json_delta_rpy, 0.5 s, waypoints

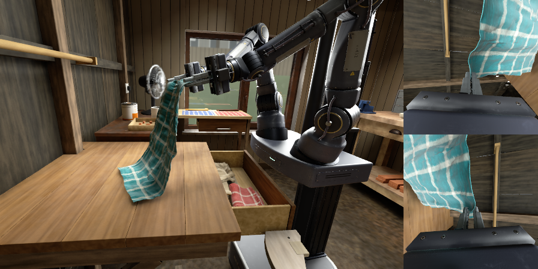R 594 -48 1135, 95 16 -25, 25 5 97, 11. L 559 151 1145, 95 16 -26, -25 -6 -97, 2. Base. Camera 647 709 1156, -22 -93 -28, -97 22 4

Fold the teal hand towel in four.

{"right": {"position": {"x": -1.9, "y": -39.9, "z": 20.1}, "rotation": {"roll": -0.1, "pitch": 3.7, "yaw": 6.9}, "grip": 0.05}, "left": {"position": {"x": -26.4, "y": -40.5, "z": 24.2}, "rotation": {"roll": -0.2, "pitch": 3.6, "yaw": 7.2}, "grip": 0.00}, "base": {"forward": 0.1, "left": -0.1, "turn_left": 0.0}}
